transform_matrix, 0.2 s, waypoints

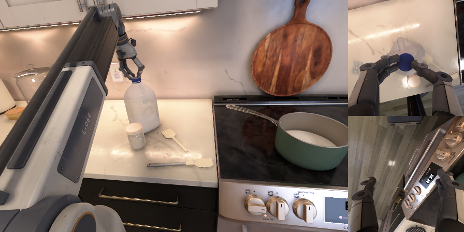R 662 -16 162, 0 0 -100, 0 100 0, 126, tips 0 -75 146, 12 74 147, -12 74 147. L 288 780 261, 19 17 -97, 71 -70 2, 24, tips 0 19 142, 12 -21 145, -12 -23 146. Camera 213 7 483, 25 82 -51, 94 -34 -8
right matrix: -1.000 0.000 -0.001 0.662 0.000 1.000 0.002 -0.016 0.001 0.002 -1.000 0.162; gripper: 0.126; thumb: 0.000 -0.075 0.146; index: 0.012 0.074 0.147; middle: -0.012 0.074 0.147
left matrix: 0.678 0.709 0.191 0.288 0.689 -0.705 0.171 0.780 0.256 0.016 -0.967 0.261; gripper: 0.024; thumb: 0.000 0.019 0.142; index: 0.012 -0.021 0.145; middle: -0.012 -0.023 0.146

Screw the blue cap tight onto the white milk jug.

right matrix: -1.000 0.000 -0.001 0.663 0.000 1.000 0.000 -0.014 0.001 0.000 -1.000 0.161
left matrix: 0.695 0.698 0.176 0.289 0.679 -0.716 0.162 0.782 0.239 0.007 -0.971 0.255; gripper: 0.009; thumb: 0.000 0.001 0.136; index: 0.012 -0.005 0.140; middle: -0.012 -0.005 0.140
